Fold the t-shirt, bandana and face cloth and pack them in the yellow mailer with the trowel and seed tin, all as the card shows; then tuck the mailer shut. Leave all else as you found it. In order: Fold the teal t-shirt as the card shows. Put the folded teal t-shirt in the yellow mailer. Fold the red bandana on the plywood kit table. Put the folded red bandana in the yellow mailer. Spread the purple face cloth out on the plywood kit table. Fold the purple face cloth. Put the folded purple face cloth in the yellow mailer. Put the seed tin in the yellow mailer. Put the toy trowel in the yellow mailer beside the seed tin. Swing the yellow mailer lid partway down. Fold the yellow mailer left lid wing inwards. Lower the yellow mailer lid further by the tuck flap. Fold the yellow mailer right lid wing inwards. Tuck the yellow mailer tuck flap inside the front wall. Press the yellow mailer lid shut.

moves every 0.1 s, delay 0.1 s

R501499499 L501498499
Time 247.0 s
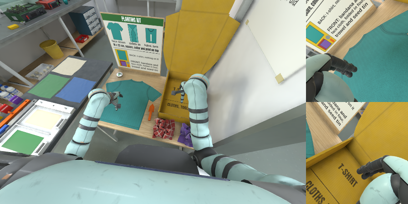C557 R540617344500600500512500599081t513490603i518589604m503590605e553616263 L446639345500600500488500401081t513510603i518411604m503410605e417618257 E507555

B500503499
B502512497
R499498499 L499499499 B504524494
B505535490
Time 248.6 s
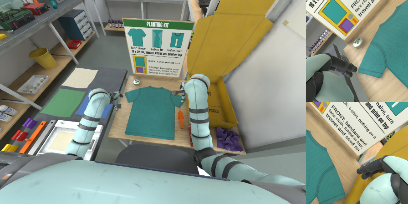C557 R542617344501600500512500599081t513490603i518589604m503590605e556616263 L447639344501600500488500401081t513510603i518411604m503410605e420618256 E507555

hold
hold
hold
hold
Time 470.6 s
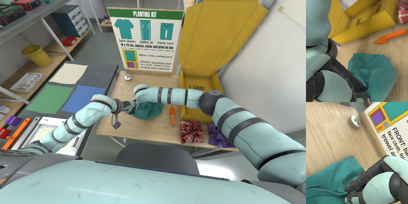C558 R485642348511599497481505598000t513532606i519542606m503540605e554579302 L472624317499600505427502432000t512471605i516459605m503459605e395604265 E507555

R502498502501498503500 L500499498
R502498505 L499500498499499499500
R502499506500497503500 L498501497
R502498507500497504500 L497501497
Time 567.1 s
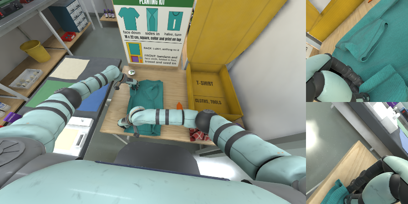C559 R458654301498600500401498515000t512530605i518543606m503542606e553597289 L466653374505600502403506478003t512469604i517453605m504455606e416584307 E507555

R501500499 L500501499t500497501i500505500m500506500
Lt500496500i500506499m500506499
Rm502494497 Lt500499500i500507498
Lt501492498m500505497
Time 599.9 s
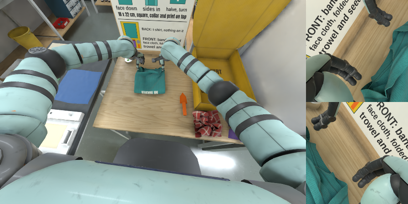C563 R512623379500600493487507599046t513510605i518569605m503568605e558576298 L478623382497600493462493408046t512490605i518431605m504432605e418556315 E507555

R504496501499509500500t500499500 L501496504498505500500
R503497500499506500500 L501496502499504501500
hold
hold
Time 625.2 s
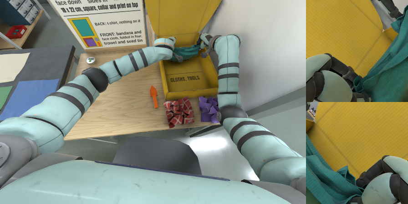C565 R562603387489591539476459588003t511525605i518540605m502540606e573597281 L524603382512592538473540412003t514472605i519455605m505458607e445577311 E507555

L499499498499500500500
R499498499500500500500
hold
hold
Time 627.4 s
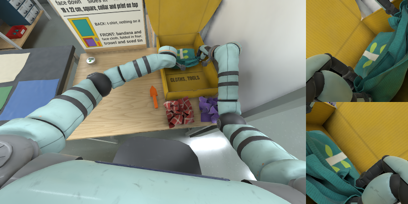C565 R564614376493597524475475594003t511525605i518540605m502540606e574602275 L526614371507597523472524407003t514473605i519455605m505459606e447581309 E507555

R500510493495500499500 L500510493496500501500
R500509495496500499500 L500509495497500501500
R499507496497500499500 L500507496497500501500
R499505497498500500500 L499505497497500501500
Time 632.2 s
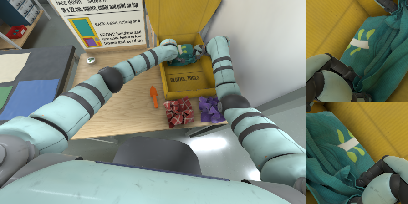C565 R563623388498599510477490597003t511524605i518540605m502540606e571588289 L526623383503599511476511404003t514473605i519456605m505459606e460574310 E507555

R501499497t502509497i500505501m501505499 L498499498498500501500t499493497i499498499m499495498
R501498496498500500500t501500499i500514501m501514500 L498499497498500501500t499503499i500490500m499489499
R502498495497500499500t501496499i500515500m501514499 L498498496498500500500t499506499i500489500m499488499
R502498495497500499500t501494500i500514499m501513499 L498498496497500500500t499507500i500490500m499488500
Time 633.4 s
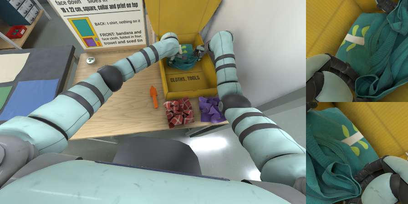C565 R565620381501600496477504597015t513529603i518558604m504555604e571588289 L525620377499600496476496403022t513478604i518443605m503443605e460573310 E507555

R501496485496500499500t500504499 L500496486496500501500
R500497484496500499500t500498502i500501501m500500501 L500498484496500501500
R500499484497500499500t500496502i500502501 L500499484497500501500
R500501485497500499500t500495502i500502501 L500500485498500501500
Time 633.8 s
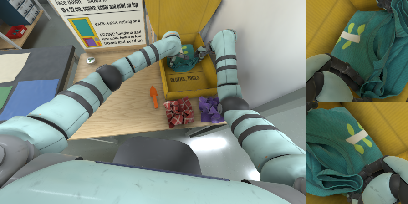C565 R566619376502600491477509597003t514537601i518552603m503553603e571590287 L526619372498600491476490403022t513478604i518443605m503444605e459573310 E507555

R500502486 L500502486498500500500
R500502487498500500500t499496502i500502501m500500501 L500502487498500500500
R500501489 L501501488
R501501490t500498501 L500501490
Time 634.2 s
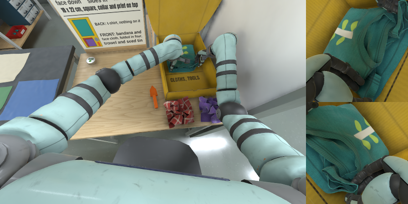C565 R566620370503599487478513597010t513531603i518555604m503553605e571594283 L526620365497599487476487404022t513478604i518443605m503444605e457576309 E507555

R501500491 L500501491
R500500493m500499500 L500501493
R499501494t500494500i500499500m500502500 L500500494
R499500496t500492500i500501500m500504500 L499500495
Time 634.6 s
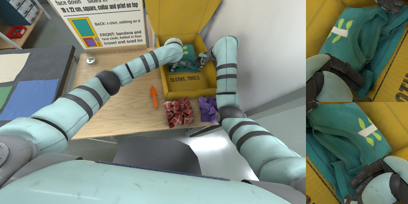C565 R567621366503599487478514597012t513530604i518556605m503553605e571597281 L527621362497599487476487404022t513478604i518443605m503444605e457578308 E507555

L499499497
R500498498
hold
hold
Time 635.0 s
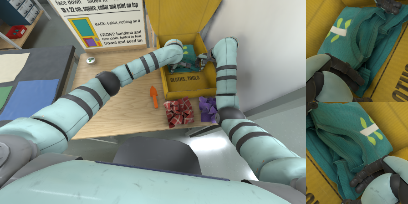C565 R566622365503599486478514596021t513523604i518557605m503556605e571598280 L527621361497599487476487404022t513478604i518443605m503444605e456578308 E507555

hold
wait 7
R499494499e502494501 L499494499
R499487499e503485500 L499487499e506492494
R499479499501500500500e503475499 L499479498e509486488
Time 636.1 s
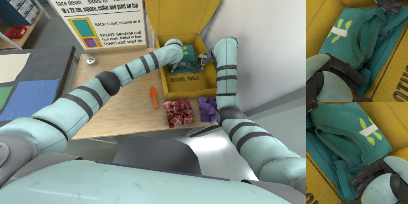C565 R567621366503599486478514596023t513522604i518557605m503557605e572598280 L527621362497599487476487404022t513478604i518443605m503444605e456579308 E507555

R499473498e502469499 L499474498e510480487
R499471497e501468500 L499472498501500500500e510478488
R499474499e501469500 L499474498e509478490
R499478500e500471500 L499479499e508477491
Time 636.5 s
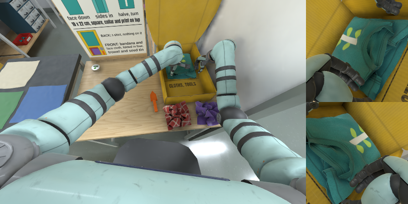C562 R567620371503599487478513597023t513522604i518557605m503557605e573597285 L527620367497599488476487404022t513478604i518443605m503444605e460582309 E507555

R499480500e500472499 L499481500e508477492
R499480499e500473499 L499480500e508477492
R500480498e500473499 L499480498e508477492
R499480498e500472499 L499480498500500500500e508477492
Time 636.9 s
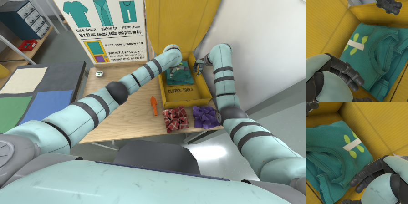C560 R568621375503599487478513597023t513522604i518557605m503557605e574595288 L528621371497599487476487404022t513478604i518443605m503444605e464582309 E507555

R499480499e500472500 L499480499e509476492
R500482499e499472500 L499482499e509477492
R500486499e499473500 L499486498e509478491
Re500483500 Le508488494
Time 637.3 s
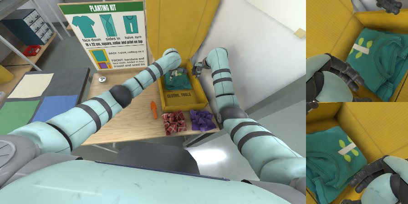C559 R568623379503599487478513597023t513522604i518557605m503557605e574592291 L528623375497599487476487404022t513478604i518443605m503444605e467581309 E507555

R498499498499500500500 L499499499499500500500
R499500499
L499497500
hold
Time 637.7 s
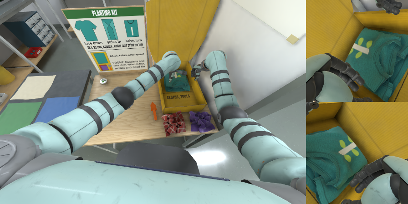C558 R568626380503599486478514596023t513522604i518557605m503557605e574591292 L528626376496599486476486404022t513478604i518443605m503444605e470582308 E507555

Lt500502500i500498500m500498500
L497496496501501500500t500508500i500493500m500492500
L494496494502502499500t500513500i500487500m500487500
L491497493502504499500t500512500i500488500m500488500
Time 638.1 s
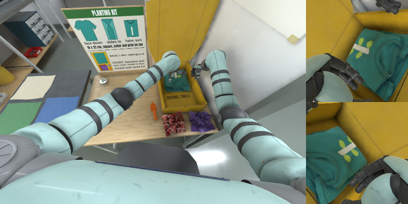C558 R568626380503599486478514596023t513522604i518557605m503557605e574591292 L528625375496599487475487404031t513482604i518439605m503439605e469583308 E507555

L488497491501505499500i500493500e481510501
L487497488501506499500e478511500
L486497487502507499500e478512499
L486496487502507499500e475509501
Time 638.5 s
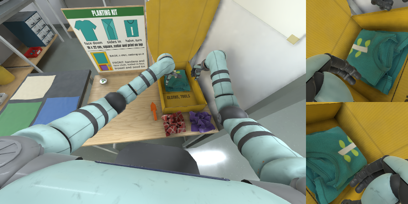C558 R568626380503599486478514596023t513522604i518557605m503557605e574591292 L523625371497599490467490406050t512492604i518430605m503429605e460589307 E507555

L485497486502508499500e472506502
L485498484502509499500e472507500
L485498483502509499500
L485498483502510499500
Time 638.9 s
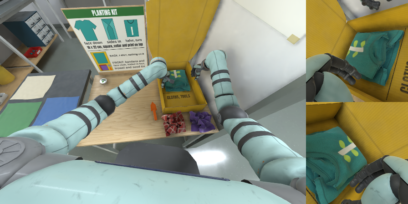C558 R568626380503599486478514596023t513522604i518557605m503557605e574591292 L517624365497600494455494411050t513492604i518430605m503429605e448593306 E507555

L485497483502510498500
L486497483503510498500
L487498483503510498500
L488499482502512499500
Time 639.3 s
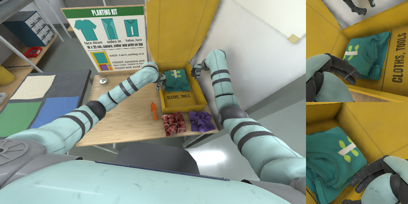C558 R568626380503599486478514596023t513522604i518557605m503557605e574591292 L511624358500600499441499419050t513492604i518430605m503429605e437598303 E507555

L490499482501514499500
L490500483500515499500
L491501483500515500500
L492502483500515500500
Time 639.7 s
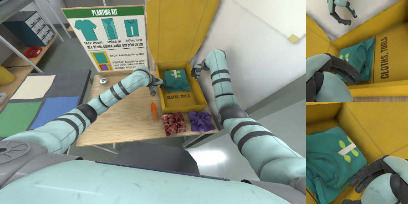C558 R568626380503599486478514596023t513522604i518557605m503557605e574591292 L507624351501600501427502431050t513492604i518430605m503429605e427599300 E507555

L493502484500515500500
L494502485500514500500
L495503486499513500500
L495503487499512499500
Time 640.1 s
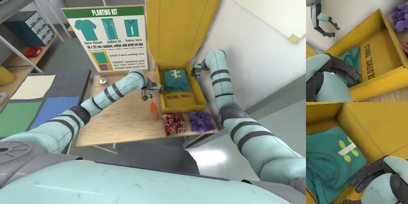C558 R569625380503599486478514596023t513522604i518557605m503557605e575591292 L504626344501600501413502452050t513492604i518430605m503429605e421599298 E507555

L496503488500511499500
L497502489500510500500
L498502490500509500500
L499502491500507500500
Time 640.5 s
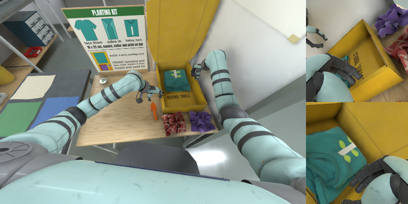C558 R569625380503599486478514596023t513522604i518557605m503557605e575591292 L502628339502600501406502467050t513492604i518430605m503429605e417599296 E507555

L499502493500505500500
L499500495500504500500
hold
hold
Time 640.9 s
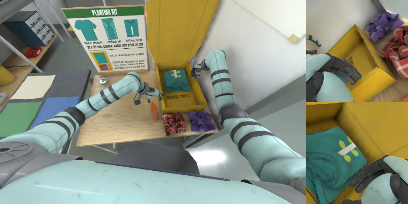C558 R569625380503599486478514596023t513522604i518557605m503557605e575591292 L502629337502600501403502474050t513492604i518430605m503429605e416599296 E507555

hold
hold
L500499499
hold
L501499499
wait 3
B495496502
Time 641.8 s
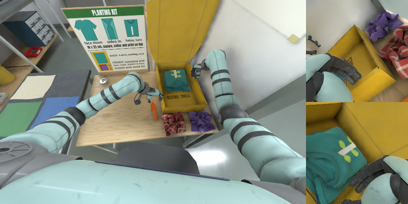C558 R568625380503599486478514596023t513522604i518557605m503557605e575591292 L502629337502600501403502474050t513492604i518430605m503429605e416599296 E507555

B485488506
R501497496501500500500 B475481510
B472479511
B478483509
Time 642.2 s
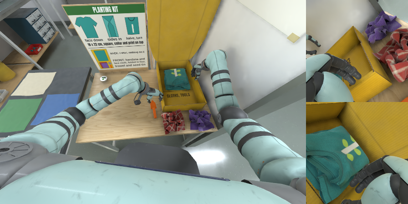C559 R569626379503599485478515596023t513522604i518557605m503557605e577592287 L503630335503600500403503474050t513492604i518430605m503429605e418599291 E507555

B490492504
hold
hold
hold
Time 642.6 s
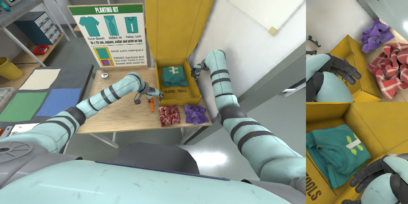C558 R568625382502599487478513597023t513522604i518557605m503557605e573591296 L501628338502600501403502474050t513492604i518430605m503429605e414599299 E507555

hold
hold
hold
hold
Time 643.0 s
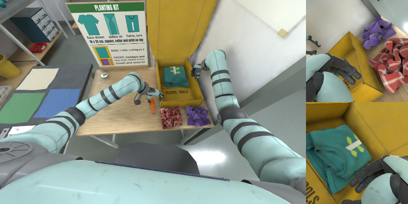C558 R569626379503599486478514596023t513522604i518557605m503557605e575592290 L502629336503600500403503474050t513492604i518430605m503429605e417599294 E507555

hold
hold
R496498492500499500500t500498500i500502500m500502500 L501499497500498500500t500496500i500503500m500502500
R493496482501498500500 L504499493500495500500t500491500i500509500m500508500
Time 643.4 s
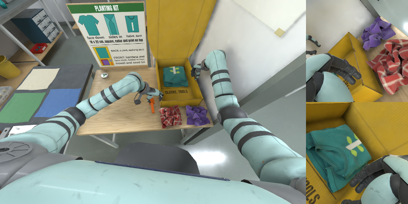C558 R568626380503599486478514596023t513522604i518557605m503557605e575591292 L502629337502600500403502474050t513492604i518430605m503429605e416599296 E507555

R491496475502498501500 L506499490500494500500t500489500i500511500m500512500
R490497472502497501500e508519480 L506499489500493500500t500497500i500502500m500501500
R488498469502496500500e510519477 L507500489500490500500t501492499i500504499m500501500
R486499466501496501500 L508501488500489500500t500498500i500503500m500504500
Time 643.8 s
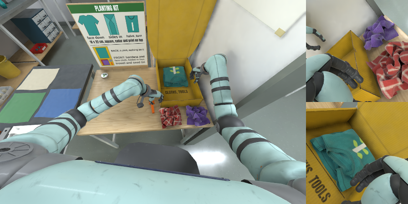C558 R565624371503599489474511596026t513520604i518559605m503559605e576600284 L504629334502600500406502465032t513483604i518439605m503438605e417601294 E507555

R485499463501496501500 L508502486500489500500t500497500m500505500
R484499460502495501500 L507503484500488500500t500501500i500499500m500499500
R485498459502495501500e506517469 L507502484501487501500t500493499i500504500m500501500
R485499458502494501500e513513469 L507503482500487501500t500499500i500501500m500502500
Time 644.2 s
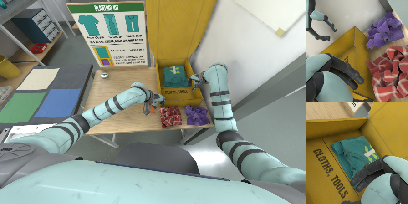C558 R558624355503600493468507594026t513520604i518559605m503559605e576610271 L507631328502600501414502449028t513480604i518441605m503440605e420606289 E507555

R486502458502492501500 L506503482500487500500t500497500i500503500m500502500
R487505459501490502500 L505504483500487500500t500503501i500499500m500501500
R488508462501490502500 L505504483500488500500
R488512464501490501500 L505504483500489500500
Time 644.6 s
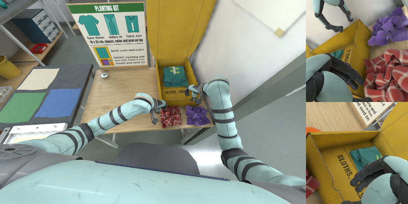C558 R552626338502600497457503590026t513520604i518559605m503559605e580616257 L510633321501600501426502433023t513478604i518443605m503441605e425612282 E507555

R490514466501491501500 L504504484501489500500t500501500
R491513469501492501500 L503503485501490500500
R493513473501493501500 L502503486500491500500
R494512478501494501500e498503475 L501503488500492500500
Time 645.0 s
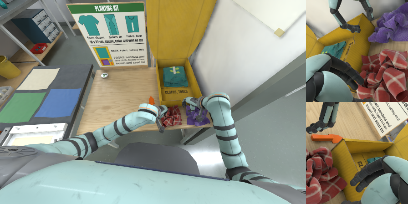C558 R548631324501600500447500585026t513520604i518559605m503559605e581619242 L512635315501600502437502422026t513480605i518442605m503441605e430617274 E507555

R495510482501495501500e498502480 L501503490500494500500
R496508486500496501500e500501485 L501502492500495500500
R498504492 L500500495
R499500497500499500500
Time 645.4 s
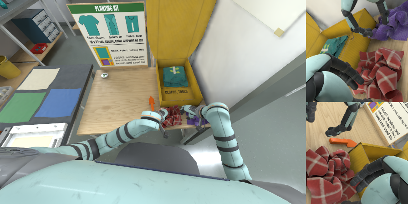C558 R545637315499600502439498579026t513520604i518559605m503559605e581620233 L513637310501600502447502415026t513480605i518442605m503441605e433619268 E507555

hold
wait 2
R500498499
L499499499
hold
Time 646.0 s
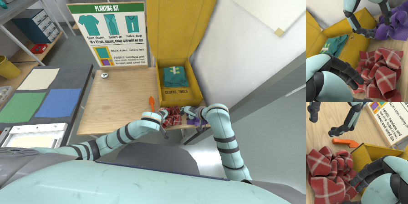C558 R545637314499600502438498579026t513520604i518559605m503559605e581620232 L513637309501600502447502415026t513480605i518442605m503441605e434619267 E507555

L499499499
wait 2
R499501499501498501500 L500501499501501499500
R499503499502496502500 L500503499502502498500
R499505499503494503500 L500505499503503498500
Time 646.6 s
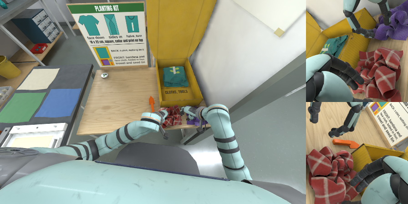C558 R545638314498600502437497577026t513520604i518559605m503559605e581620232 L513638309502600503446503416026t513480605i518442605m503441605e433619267 E507555

R498507499503493504500 L501507499504504497500
R498509499504492504500 L502508499505504496500
R499509499504491504500 L502510499505504496500
R499511499504490505500 L501511499505505496500
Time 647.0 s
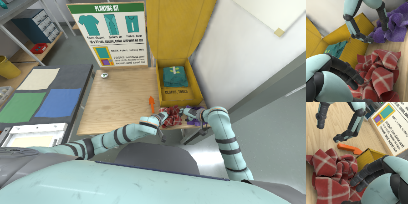C558 R544642314492599507428489569026t513520604i518559605m503559605e583619229 L514642310507599509442511419026t513480605i518442605m503441605e427618269 E507555

R498512500505489506500 L502512498506505495500
R497513500505488506500 L502513498506506495500
R497513499505489506500 L502513499506506496500
R497512500504493504500e496501500 L503512500504503497500
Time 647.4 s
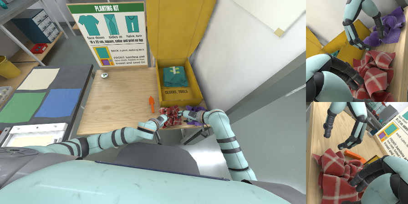C558 R543648315481598512419478554026t513520604i518559605m503559605e586618229 L515648310515597517437522426026t513480605i518442605m503441605e421616270 E507555

R497512500502496502500e493502500 L503513500502501498500
R497512500 L503512501
R497511500 L503511501
R497509500 L503509500
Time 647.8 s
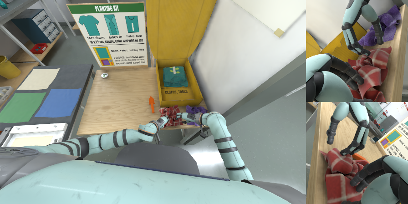C558 R542654315477597513417474549026t513520604i518559605m503559605e584619229 L517654310517597520436526428026t513480605i518442605m503441605e421616270 E507555

R497508500 L502508500e502500504
R497506500 L501506501e501499504
R498504500 L501504501
R499501500
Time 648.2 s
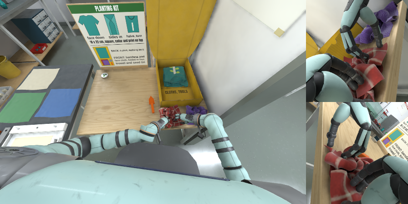C558 R541658316477597513417474549026t513520604i518559605m503559605e582620229 L518658311517597520436526428026t513480605i518442605m503441605e422617270 E507555

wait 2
L500499499
hold
L500500500
R500499499
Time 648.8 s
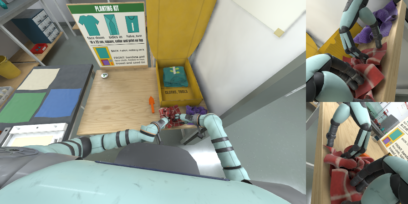C558 R541658316478597513417474549026t513520604i518559605m503559605e582620229 L518659311517597520436526428026t513480605i518442605m503441605e423617270 E507555

hold
L500500499
R499499500
L500500500
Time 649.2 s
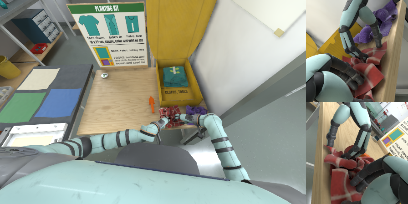C558 R541659316478597513417474549026t513520604i518559605m503559605e582620229 L518659311517597520436526428026t513480605i518442605m503441605e423617270 E507555

L499500500
hold
hold
hold
R500499499 L498499500
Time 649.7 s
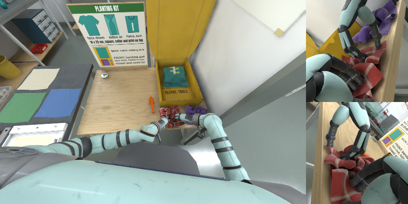C558 R541659316478597513417474549026t513520604i518559605m503559605e582620230 L518660311517597519436526428026t513480604i518442605m503441605e423617270 E507555

R501499499 L493500500
R502499499 L490500500
R502499499 L489500501
R501499499 L489500501t499502500
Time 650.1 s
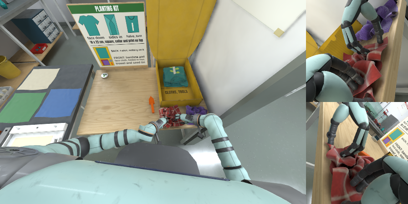C558 R541659316478597513417474549026t513520604i518559605m503559605e582620229 L515660312517597519436526428024t513478604i518442605m503441605e421616270 E507555

R501500499 L488501501
R502500499 L488501501t499503500
R502499499 L489501501t498504501
R502499499 L489501501t498505501
